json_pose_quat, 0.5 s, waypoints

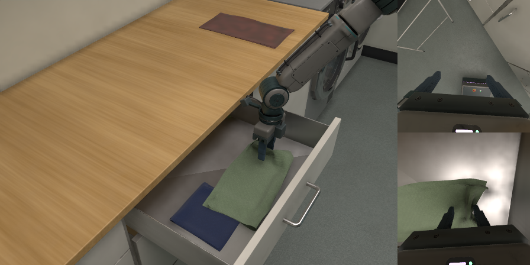R 184 -611 747, 4 4 -100, -71 -71 -5, 46. L 724 239 900, 0 0 -100, 0 -100 0, 110. Camera 486 177 1534, -10 -76 -65, -99 16 -4
{"right": {"position": [0.184, -0.611, 0.747], "rotation": [0.025, -0.923, 0.383, -0.010], "gripper": 0.046}, "left": {"position": [0.724, 0.239, 0.900], "rotation": [0.001, -1.000, 0.000, 0.001], "gripper": 0.110}}

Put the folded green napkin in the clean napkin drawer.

{"right": {"position": [0.183, -0.609, 0.779], "rotation": [0.018, -0.924, 0.383, -0.003]}}
